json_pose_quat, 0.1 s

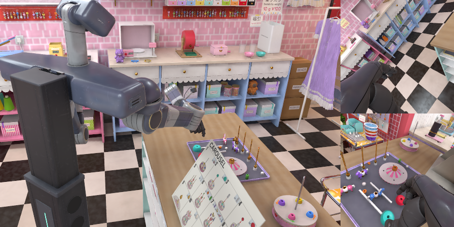R 605 -166 118, 32 -15 -93, -42 -91 0, 40, tips 15 9 125, 15 84 126, 7 44 74, -10 40 66, -21 39 59. L 410 370 218, 0 -1 -100, -92 -39 1, 96, tips 15 12 123, 21 -106 124, 4 -106 125, -13 -107 122, -28 -104 102. Base. Camera -587 -718 858, 77 46 -44, 53 -85 3
{"right": {"position": [0.605, -0.166, 0.118], "rotation": [0.041, 0.960, -0.212, 0.177], "gripper": 0.040, "thumb": [0.015, 0.009, 0.125], "index": [0.015, 0.084, 0.126], "middle": [0.007, 0.044, 0.074], "ring": [-0.010, 0.040, 0.066], "little": [-0.021, 0.039, 0.059]}, "left": {"position": [0.410, 0.370, 0.218], "rotation": [0.003, 0.834, -0.551, 0.000], "gripper": 0.096, "thumb": [0.015, 0.012, 0.123], "index": [0.021, -0.106, 0.124], "middle": [0.004, -0.106, 0.125], "ring": [-0.013, -0.107, 0.122], "little": [-0.028, -0.104, 0.102]}, "base": [0.000, 0.000, 0.000]}

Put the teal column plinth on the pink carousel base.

{"right": {"position": [0.605, -0.166, 0.107], "middle": [0.007, 0.044, 0.075]}}
